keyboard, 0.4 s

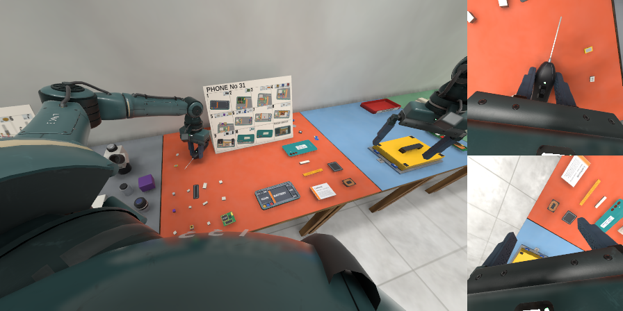R 484 314 326, 0 100 0, -88 0 47, 110. L -161 495 472, -7 99 -15, -93 -1 38, 33. Base. Head 28 47. Camera 549, 0 73 68, 100 0 0

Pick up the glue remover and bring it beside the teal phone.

L> d70 s62 q12 x33
